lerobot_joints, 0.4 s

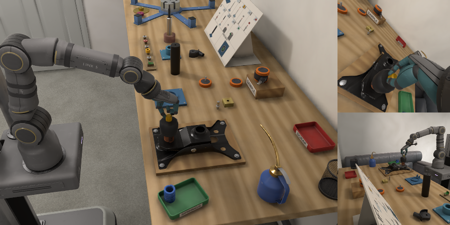R joints 10 1 3 107 2 36 -3, 506 -38 152, 0 0 -100, 100 -9 0, 0, tips 11 28 103, 17 45 104, 5 37 57. Torso joints 456. Base. Camera 392 -817 817, 11 76 -64, 99 -15 -1
{"j1.pos": 10.0, "j2.pos": 0.5, "j3.pos": 2.7, "j4.pos": 107.0, "j5.pos": 2.2, "j6.pos": 35.8, "j7.pos": -3.3, "grip.pos": 0, "thumb_x.pos": 11.0, "thumb_y.pos": 28.2, "thumb_z.pos": 103.2, "index_x.pos": 17.2, "index_y.pos": 45.2, "index_z.pos": 103.5, "middle_x.pos": 5.0, "middle_y.pos": 36.7, "middle_z.pos": 56.9, "t1.pos": 456.2, "forward.pos": 0.0, "left.pos": 0.0, "turn_left.pos": 0.0}

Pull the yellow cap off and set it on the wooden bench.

{"j1.pos": 10.5, "j2.pos": 0.7, "j3.pos": 2.2, "j4.pos": 106.5, "j5.pos": 2.7, "j6.pos": 36.0, "j7.pos": -4.1, "grip.pos": 0, "thumb_x.pos": 17.3, "thumb_y.pos": 59.8, "thumb_z.pos": 87.6, "index_x.pos": 19.6, "index_y.pos": 17.7, "index_z.pos": 86.2, "middle_x.pos": 5.0, "middle_y.pos": 36.7, "middle_z.pos": 53.9, "t1.pos": 456.4, "forward.pos": 0.0, "left.pos": 0.1, "turn_left.pos": 0.0}
